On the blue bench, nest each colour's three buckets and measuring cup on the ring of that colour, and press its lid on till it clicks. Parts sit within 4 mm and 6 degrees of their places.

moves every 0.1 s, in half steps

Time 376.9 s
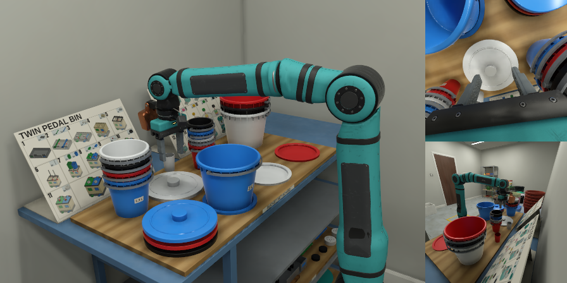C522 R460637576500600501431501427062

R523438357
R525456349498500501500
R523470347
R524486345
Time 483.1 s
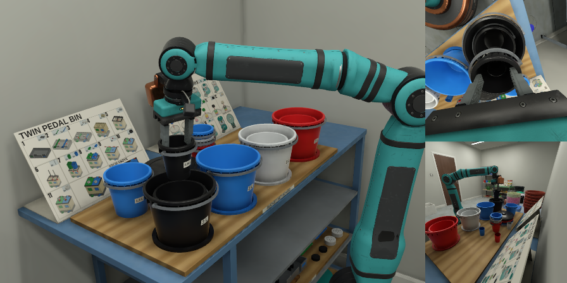C522 R470607520490598515418500442055

R502544501
R502544501
R502544501
R504544499
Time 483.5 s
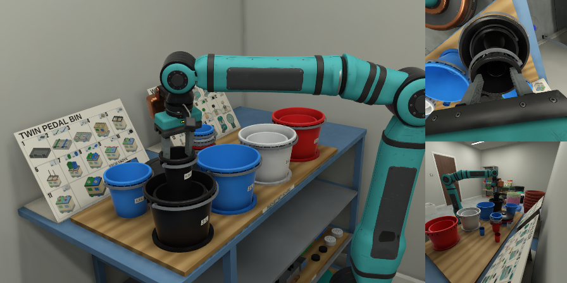C522 R470615520490598515418500442055

R502546499
R502546499
R502546499
R502544499498502499500
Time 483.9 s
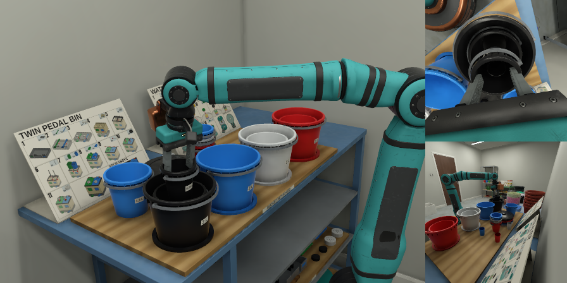C522 R470624520490598515418500442055

R502544501
R502544501
R502546501
R504546499
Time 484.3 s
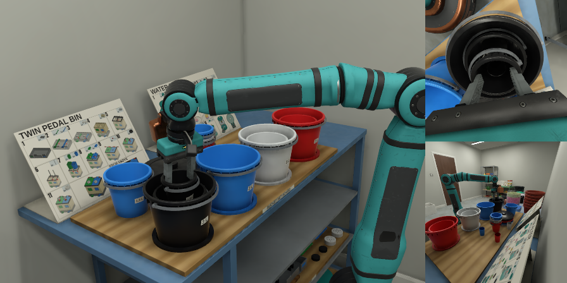C522 R470632520490598514418500443055

R502544499
R502544499
R502544501
R502546501
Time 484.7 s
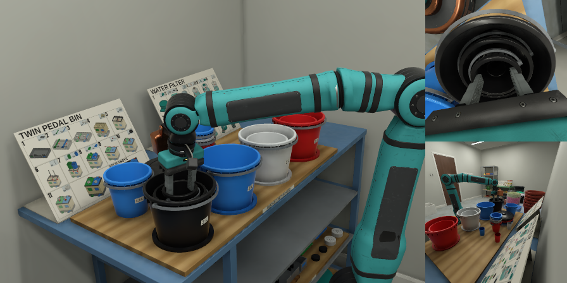C522 R470641520490598514418500443055

R502544501
R502540499
R502532499
R502522499
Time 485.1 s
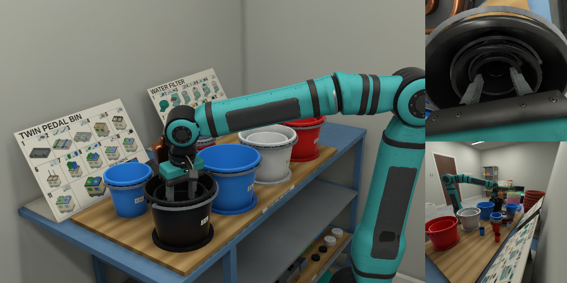C522 R470647520490598514418500443055

hold
R502502501
hold
R502498501500500500490
R502498501500500500490
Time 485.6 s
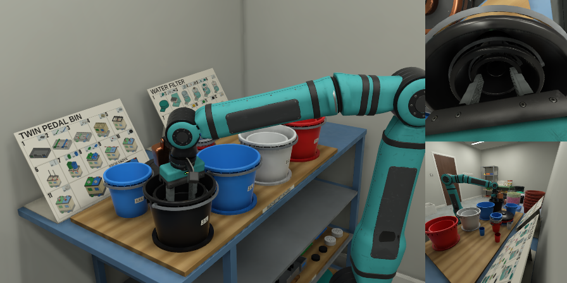C522 R470649520490598514418500443053

R502500501500500500490
R502498499500500500493
hold
hold
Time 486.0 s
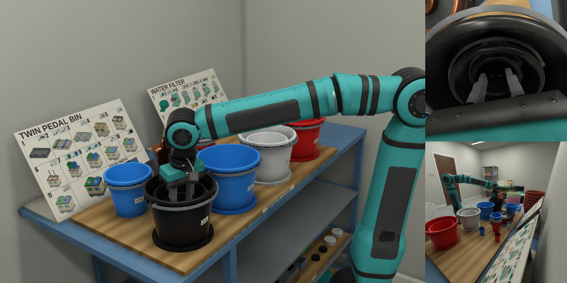C522 R470649520490598514418500443038

hold
R502498501
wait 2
R502484501
R502468499
R502438499
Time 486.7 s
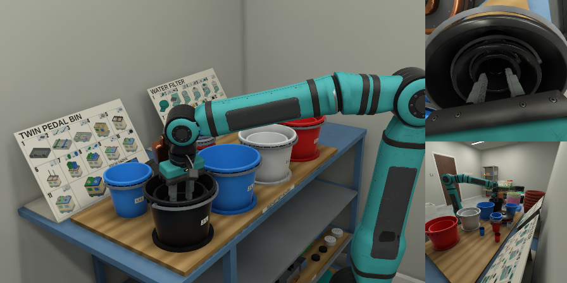C522 R470646520490598514418500443038

R502416501
R497412503
R491424510
R472446526498498499500
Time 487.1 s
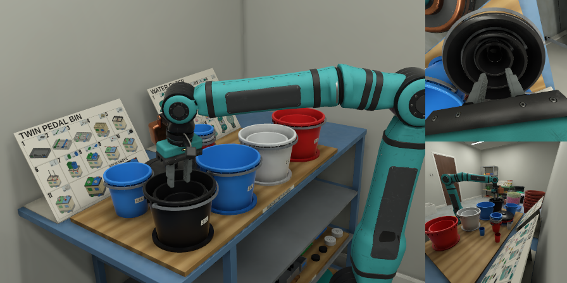C522 R469632521490598514418500443038

R450466546497498497540
R423482568493496494540
R407494580491496493540
R399502588489494493525
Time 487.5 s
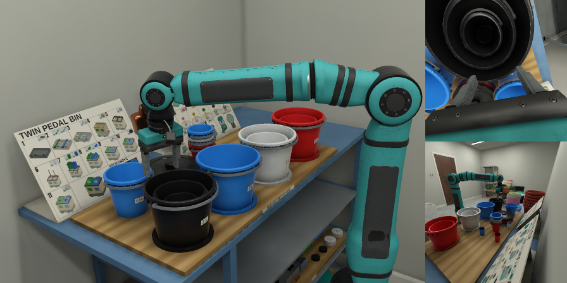C522 R455629532493599510419500441086

R398506590488494492500
R400508591488494492500
R403510588489496493500
R417512577493496494500
